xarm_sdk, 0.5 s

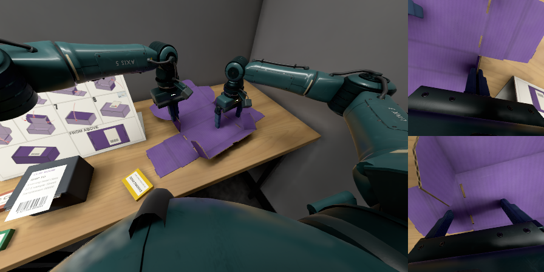R 502 -246 15, 0 0 -100, -34 94 0, 108. L 520 -28 64, -1 1 -100, -33 95 1, 3. Base. Head -16 48. Camera 104 -21 396, 65 -19 -74, -28 -96 0
right.set_servo_cartesian([502.2, -245.9, 14.9, -180.0, 0.2, -160.1])
right.set_gripper_position(837)
left.set_servo_cartesian([520.4, -28.3, 63.6, 179.5, -0.2, -161.0])
left.set_gripper_position(23)
base.move(0.0, 0.0, 0.0)
head.move(-16.4, 47.6)

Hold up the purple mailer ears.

right.set_servo_cartesian([501.0, -247.2, 1.8, -179.1, -0.3, -160.3])
right.set_gripper_position(845)
left.set_servo_cartesian([478.9, -47.0, 62.9, 180.2, 10.3, -161.6])
left.set_gripper_position(24)
base.move(0.1, -0.1, 0.0)
